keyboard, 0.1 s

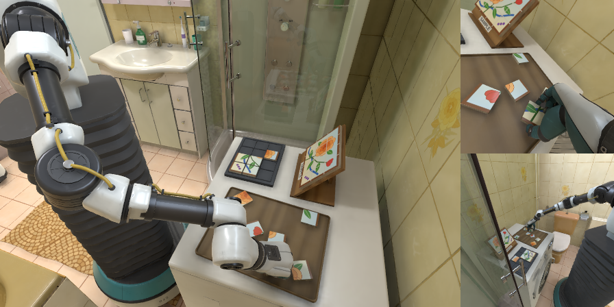R 82 654 309, -2 99 14, 99 0 16, 28, tips 15 17 125, 15 77 126, 6 44 74, -10 41 66, -22 39 60. Base. Camera 674, -2 66 75, 100 4 0

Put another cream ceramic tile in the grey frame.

> r3 x14 thumb 0 6 -1 index 0 -5 -2
